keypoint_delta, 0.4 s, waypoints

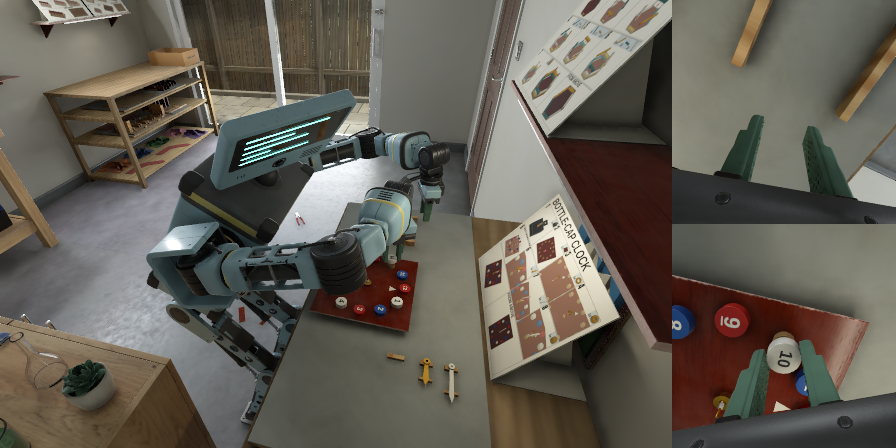R 147 681 774, 0 100 -1, 98 1 18, 29. L 277 655 955, -1 100 1, 0 -1 100, 37. Base. Camera 1606, -1 59 81, 100 3 0

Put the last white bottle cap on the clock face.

R499511501505499501495499500 L500500500 B500500500
